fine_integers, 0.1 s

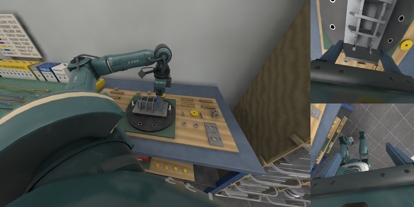R 303 -180 344, 0 0 -100, 0 -100 0, 110. L 375 361 123, -2 0 -100, 77 64 -1, 89. Base. Head 49 40. Camera 85 64 439, 50 58 -64, 76 -65 0
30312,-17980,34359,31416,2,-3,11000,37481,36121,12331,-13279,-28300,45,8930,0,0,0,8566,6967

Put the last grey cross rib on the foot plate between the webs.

30306,-17984,34360,31417,1,-1,11000,37481,36120,11531,-13278,-28304,42,7931,2,-5,0,8560,6969
